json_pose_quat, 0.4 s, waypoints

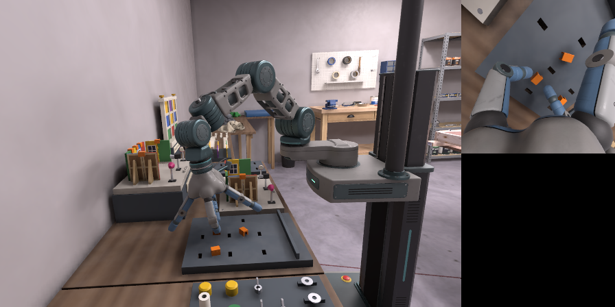R 505 323 36, -17 -3 -99, -10 99 -1, 36, tips 0 -27 157, 124 0 139, 0 28 157, -124 0 138. Base. Camera 421 988 402, 5 -97 -24, -100 -4 -5
{"arm": {"position": [0.505, 0.323, 0.036], "rotation": [0.085, 0.050, -0.995, 0.010], "gripper": 0.036, "thumb": [0.000, -0.027, 0.157], "index": [0.124, 0.000, 0.139], "middle": [0.000, 0.028, 0.157], "ring": [-0.124, 0.000, 0.138]}, "base": [0.000, 0.000, 0.000]}

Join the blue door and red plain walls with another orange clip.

{"arm": {"position": [0.506, 0.323, 0.032], "rotation": [0.082, 0.050, -0.995, 0.007], "gripper": 0.037, "thumb": [0.000, -0.028, 0.157], "index": [0.124, 0.000, 0.138], "ring": [-0.124, 0.000, 0.139]}}
